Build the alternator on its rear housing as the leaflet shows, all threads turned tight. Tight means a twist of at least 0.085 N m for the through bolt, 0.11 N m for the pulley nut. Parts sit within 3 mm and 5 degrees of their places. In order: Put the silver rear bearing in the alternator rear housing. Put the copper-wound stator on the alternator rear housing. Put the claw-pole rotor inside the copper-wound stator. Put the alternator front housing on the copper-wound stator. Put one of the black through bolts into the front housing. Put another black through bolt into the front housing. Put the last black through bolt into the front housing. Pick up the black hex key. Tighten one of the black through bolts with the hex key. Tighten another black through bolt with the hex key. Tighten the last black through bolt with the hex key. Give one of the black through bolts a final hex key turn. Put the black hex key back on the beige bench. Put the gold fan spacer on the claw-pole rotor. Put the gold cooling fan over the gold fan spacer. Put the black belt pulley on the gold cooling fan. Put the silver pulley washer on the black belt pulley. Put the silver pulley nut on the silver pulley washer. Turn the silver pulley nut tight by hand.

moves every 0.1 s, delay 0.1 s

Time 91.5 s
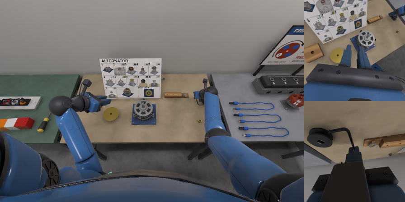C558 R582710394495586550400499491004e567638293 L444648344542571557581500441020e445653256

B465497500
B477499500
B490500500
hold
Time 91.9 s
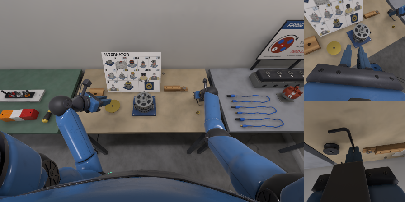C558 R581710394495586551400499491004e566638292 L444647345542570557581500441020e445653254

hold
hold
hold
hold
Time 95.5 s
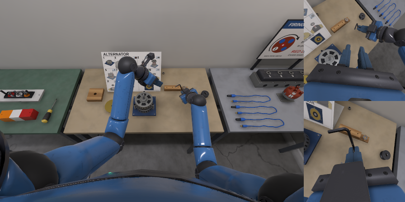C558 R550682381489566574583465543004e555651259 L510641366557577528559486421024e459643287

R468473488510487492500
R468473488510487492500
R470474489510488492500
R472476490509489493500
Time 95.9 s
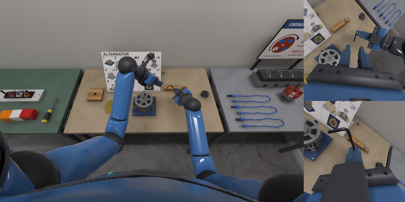C558 R536670376482556581568448551004e554652251 L510641366557577528559486421024e459643287

R479482492506491495500
R487489495504494497500
R493494498502497498500
R498498499
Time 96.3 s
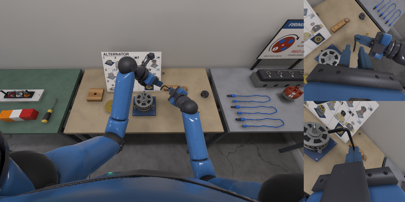C558 R528663373476550583558439554004e554653247 L510641366557577529559486421024e459643287

hold
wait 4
L499500499
hold
hold
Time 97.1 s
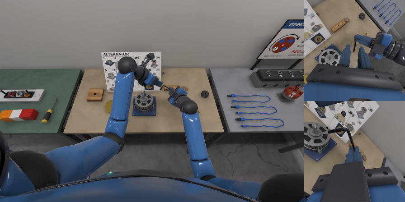C558 R527663373477551583558439554004e553653247 L509641365557577529559486421024e459643287

hold
L507506502500500501500
L513513504
L513515505500500501500
L511514505
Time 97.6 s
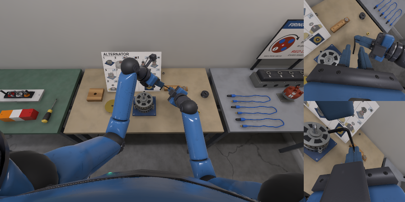C558 R527663373477551583558438554004e554653247 L512644366556578528559486421024e460643287

L510513505
R500500500501499500500 L510513504
L509512504
R500500500500500500500 L507510503
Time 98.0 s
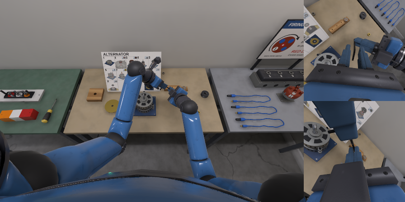C558 R527663373476550583557438554004e554653247 L518651369556578528559486421024e461643286

R500499500 L504506501
hold
hold
L500499500500500500476
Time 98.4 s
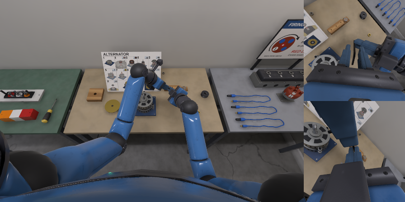C558 R527663373476550583557438554004e554653247 L519653370556578528559486421024e462643286

hold
hold
hold
hold
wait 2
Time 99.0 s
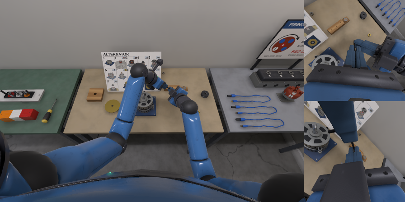C558 R527663373476550583557438554005e553653247 L519653370556578528559486421005e462643286

hold
hold
hold
R500500500500500500516
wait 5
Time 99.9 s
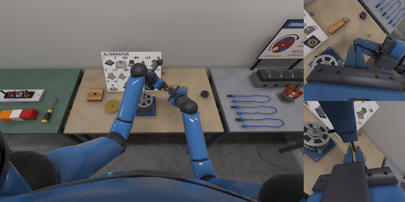C558 R527663373476550583557438554020e554653247 L519653370556578528559486421004e462643286

R501497496
R503493489
R505490482
R506487477
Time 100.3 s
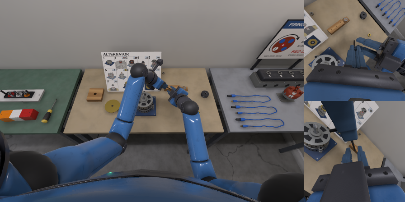C558 R528662371476550583557438554020e554653245 L519653370556578528559486421004e462643286

R507485476
R506487478
R504491485
hold
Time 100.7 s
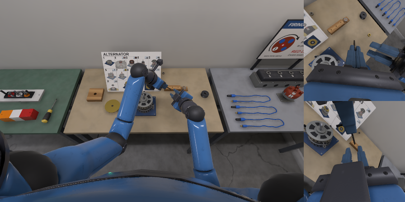C558 R531656361476550583557438554020e555653237 L519653370556578528559486421004e462643286

hold
hold
hold
R509498494498501502500 L496492502498498503500
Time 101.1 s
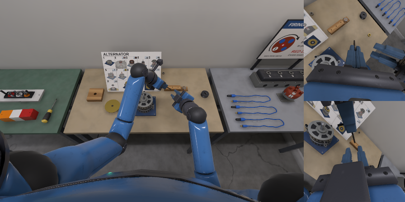C558 R531655359476550583557438554020e555653236 L519653370556578528559486421004e462643286

R519496488495502504500 L490485506496497507500
R529495483492503506500 L480491514494496510500
R536494479490504508500 L471502522492495512500
R539494477489504509500 L466513526491495513500
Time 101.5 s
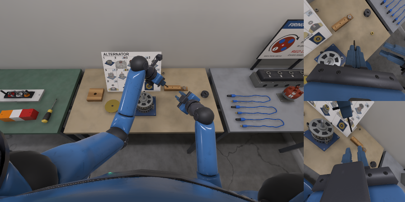C558 R539654355475555580562446556020e555653234 L514649373547584526564488424004e463640293

R539493477489504509500 L466521526490494514500
R539493477489504509500 L467526524491494514500
R540493476489504509500 L468528522491494514500
R538493477489504508500 L470530520491494515500
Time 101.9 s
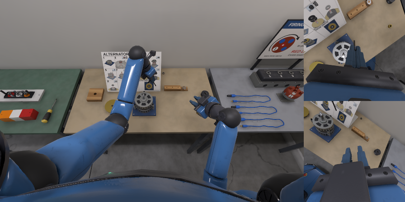C558 R556651344471563572572465560020e554653235 L499658384527595516572491431004e463632304

R534493479490503507500 L473531518492495514500
R526496485493502505500 L479530514493495512500
R517498491495502503500 L486527509494496510500
R508498495497501502500 L492519504497498506500
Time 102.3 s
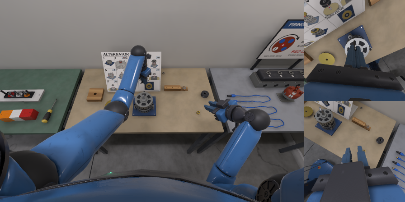C558 R571648335467569564578481560020e556653241 L487672392506600503579497439004e464623313

R502499498 L497510501499499503500
L499504500
hold
hold
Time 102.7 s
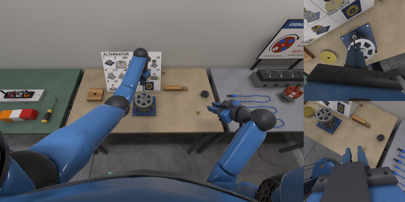C558 R573648334467570563579484560020e557653243 L485677393499600500580500440004e465619316

hold
hold
L501502501
L502503502
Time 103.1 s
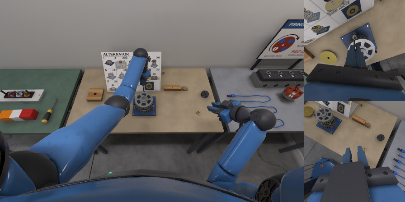C558 R573648334467570563579484560020e557653243 L485678394500600500580500440004e465619316

L502503502
L501503502
L501504501
L501504500500500499500
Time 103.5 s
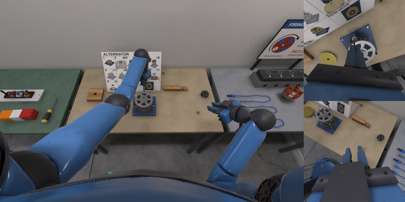C558 R573648334467570563579484560020e557653243 L486679395500600500580500440004e466617317

L500504500
L500505500
L500505500
L500504500500504500500
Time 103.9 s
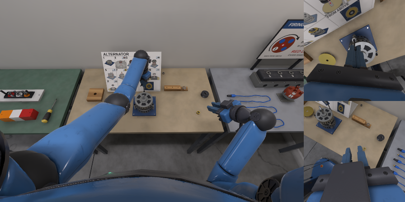C558 R573648334467570563579484560020e557653243 L486682395501600500580499440004e466617318

L500502500500522500500
L500502501501542500500
L500502501501551500500
L499500501500552500500
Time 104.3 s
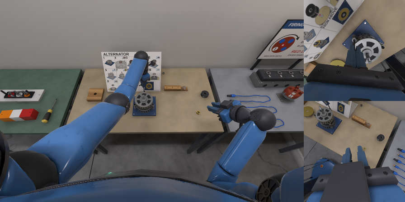C558 R573648334467570563579484560020e557653243 L486683395500600500547500412004e466617318

L499500501500552500500
L499500500501552500500
L499500499501552500500
L500500499500552500500
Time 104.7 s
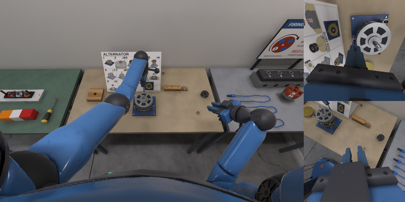C558 R573648334467570563579484560020e557653243 L486683395500600500469500405004e465617318

L500500498500552500500
L501500498500552500500
L502500499500552500500
L502500499499553500500
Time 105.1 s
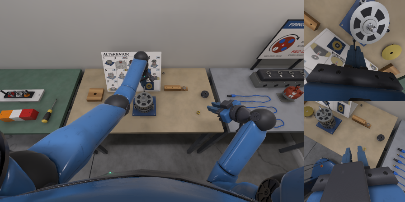C558 R573648334467570563579484560020e557653243 L486683394500600501410500456004e466618317

L502500500499553500500
L502500500499552500500
L501500500500552499500
L501500501500552499500
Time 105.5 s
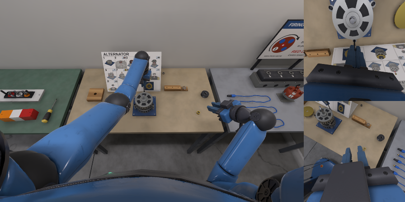C558 R573648334467570563579484560020e557653243 L486683395499600500406499534004e466617318

L500500501500552499500
L500500501500552499500
L500500500500552499500
L500500500501552500500
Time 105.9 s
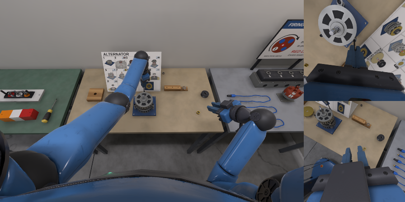C558 R573648334467570563579484560020e557653243 L486683395500600499460501591004e466616318

L500500500501552500500
L500500500500552500500
L500500500500553500500
L500500500500553499500
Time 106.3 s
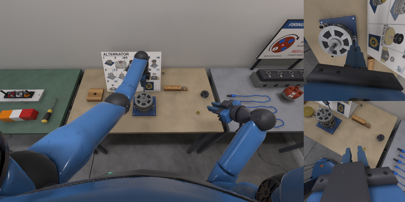C558 R573648334467570563579484560020e557653243 L486683395500600500538500593004e466617318

L500500500500552499500
L500500500501552500500
L501500500501552500500
L500500500500548500500
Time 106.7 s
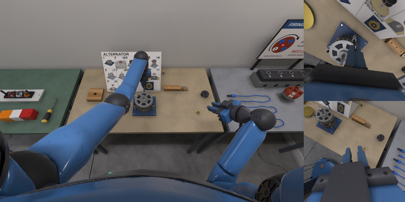C558 R573648334467570563579484560020e557653243 L486683395500600500596500527004e466617318

L500500500500530500500
hold
hold
hold
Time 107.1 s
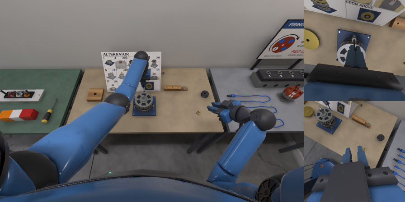C558 R573648334467570563579484560020e557653243 L486683395500600500600500501004e466617318

L500496500
L500492500500497500500
L500494500500478500500
L500498499500457500500
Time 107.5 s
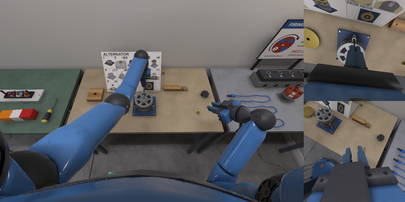C558 R573648334467570563579484560020e557653243 L486681395500600500600500508004e466617317

L500499499500449500500
L500499499500448500500
L500500500500448500500
L500500500500448500500
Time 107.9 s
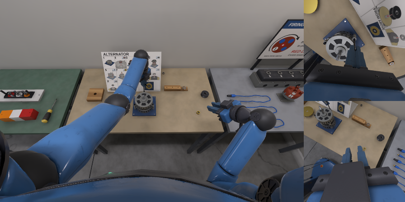C558 R573648334467570563579484560020e557653243 L486681394500600500566500575004e466618317

L500499500500447500500
L500500499500447500500
L500500500500448500500
L500499500500447500500
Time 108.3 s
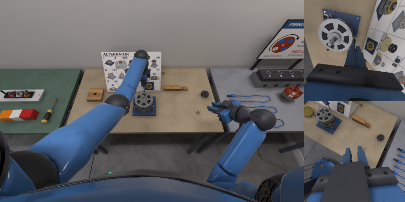C558 R573648334467570563579484560020e557653243 L486681394500600500491500600004e466618317

L500499500500447500500
L500500499499448500500
L500499500500448500500
L500499500500447500500
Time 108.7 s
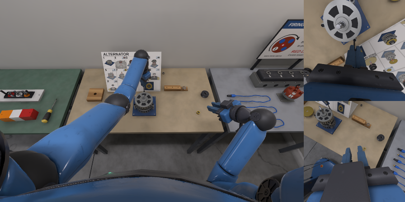C558 R573648334467570563579484560020e557653243 L486681394500600500421500562004e466617317

L500500499500447500500
L500500500500447500500
L500500500500448500500
L500499500500448500500
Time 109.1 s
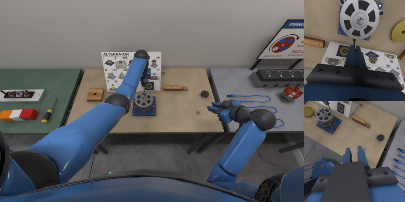C558 R573648334467570563579484560020e557653243 L486681395500600500401500485004e466617317

L500500499500447500500
L500500500500447500500
L500500500500448500500
L500499500500447500500
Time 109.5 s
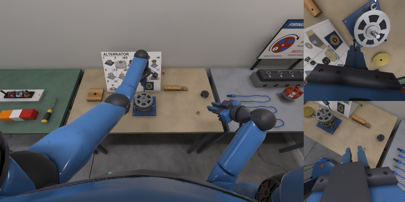C558 R573648334467570563579484560020e557653243 L486681395500600500443500418004e466617317

L500499500500447500500
L500499500501447500500
L500500500501447500500
L500501499500451500500
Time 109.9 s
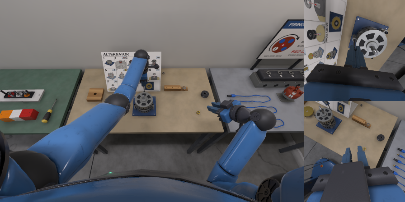C558 R573648334467570563579484560020e557653243 L486681395500600500521500402004e466617317

L500501500500470500500
L500503500500490500500
L500504500
L500504500500504500500
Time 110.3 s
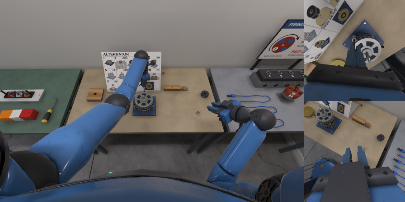C558 R573648334467570563579484560020e557653243 L486682395500600500555500416004e466617317

L500502500500523500500
L500502501500543500500
L500502501500551500500
L499500500500552499500
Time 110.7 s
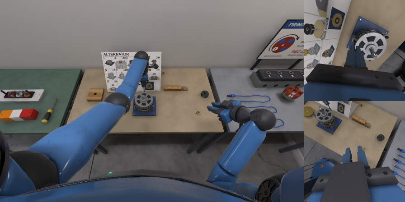C558 R573648334467570563579484560020e557653243 L486683395500600500513500401004e466617318

L499500500500553499500
L499500499500553500500
L500500498501552500500
L500500498501552500500
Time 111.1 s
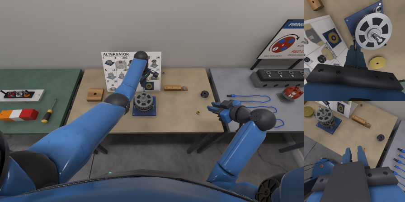C558 R573648334467570563579484560020e557653243 L486683394500600500437500422004e466617317

L501500498500553500500
L501500499499553501500
L502500499499553501500
L502500499499553500500
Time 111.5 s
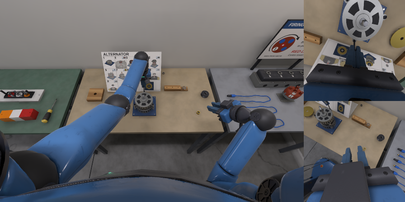C558 R573648334467570563579484560020e557653243 L486683394499600501400499502004e466618317

L501500499499552499500
L501500500499552499500
L501500501500553500500
L500500501500553500500
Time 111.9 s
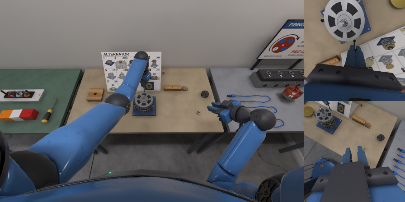C558 R573648334467570563579484560020e557653243 L486683395500600500425500567004e466617318

L500500501500553499500
L500500500500553499500
L500500500500553500500
L500500500500552500500
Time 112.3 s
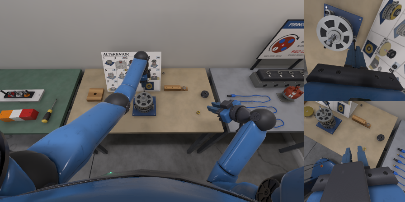C558 R573648334467570563579484560020e557653243 L486683395500600500498500600004e466617318

L500500500500552499500
L500500499500553499500
L501500499501553500500
L501500500500552500500
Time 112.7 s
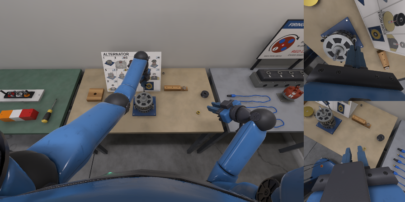C558 R573648334467570563579484560020e557653243 L486683394500600500578500563004e466617317

L500500500500553500500
L500500500500549499500
L500500500500530499500
L500500500500510500500
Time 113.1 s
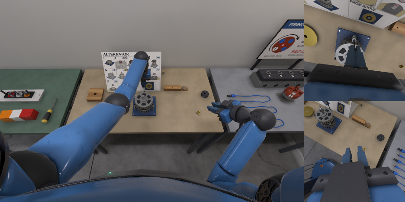C558 R573648334467570563579484560020e557653243 L486683395500600500600500504004e466617318

hold
hold
L500495500
L500492500500496500500
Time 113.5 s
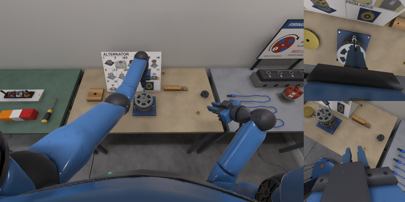C558 R573648334467570563579484560020e557653243 L486683395500600500600500501004e466617318

L500494500500478500500
L500498499500458500500
L500500499500449500500
L500500499500447500500
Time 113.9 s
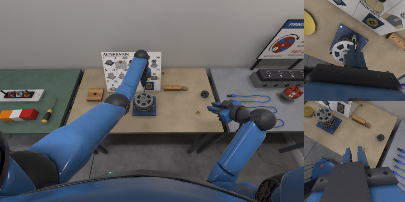C558 R573648334467570563579484560020e557653243 L486681395500600500590500543004e466617317

L500499500500448500500
L500499500500448500500
L500500500500447500500
L500500500500447500500
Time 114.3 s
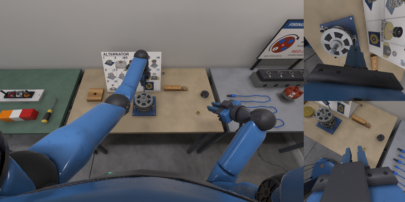C558 R573648334467570563579484560020e557653243 L486681394500600500531500595004e466617317

L500499500500447500500
L500499499500447500500
L500500499500447500500
L500500500500448500500
